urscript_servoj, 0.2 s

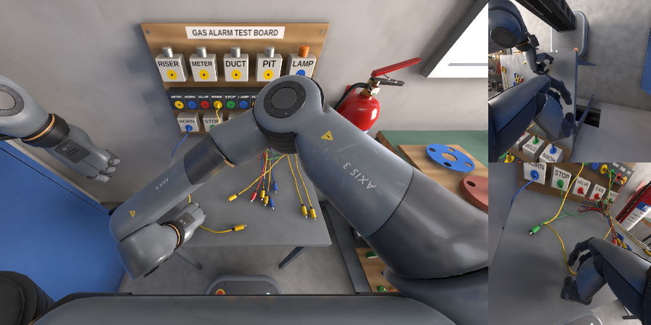R joints 109 -3 -97 94 -109 88 -17, 319 177 764, 14 23 -96, 82 -58 -2, 12, tips 17 27 108, 26 66 109, 6 44 74, -13 41 66. L joints 75 127 -77 125 -65 67 55, 408 372 954, 62 30 -72, 44 63 64, 6, tips 17 -30 107, 25 -63 109, 6 -44 75, -13 -40 67. Torso joints 531. Base. Head 0 50. Camera 127 0 1282, 65 0 -76, 0 -100 0
servoj([1.9013, -0.0592, -1.6867, 1.6470, -1.8994, 1.5273, -0.2900]) # right
rq_move(224) # right
set_thumb([0.017, 0.027, 0.108]) # right
set_index([0.026, 0.066, 0.109]) # right
set_middle([0.006, 0.044, 0.074]) # right
set_ring([-0.013, 0.041, 0.066]) # right
servoj([1.3174, 2.2208, -1.3411, 2.1818, -1.1316, 1.1776, 0.9655]) # left
rq_move(238) # left
set_thumb([0.017, -0.030, 0.107]) # left
set_index([0.025, -0.063, 0.109]) # left
set_middle([0.006, -0.044, 0.075]) # left
set_ring([-0.013, -0.040, 0.067]) # left
set_torso([0.531])
set_base([0.000, 0.000, 0.0000])
set_head([-0.0013, 0.8685])

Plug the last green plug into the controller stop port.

servoj([1.8982, -0.0538, -1.6783, 1.6505, -1.9022, 1.5364, -0.2945]) # right
rq_move(225) # right
set_thumb([0.018, 0.027, 0.107]) # right
set_middle([0.006, 0.044, 0.075]) # right
set_ring([-0.014, 0.041, 0.066]) # right
servoj([1.3182, 2.2207, -1.3401, 2.1812, -1.1310, 1.1791, 0.9658]) # left
rq_move(237) # left
set_thumb([0.017, -0.031, 0.107]) # left
set_middle([0.006, -0.044, 0.076]) # left
set_base([0.000, 0.000, 0.0001])
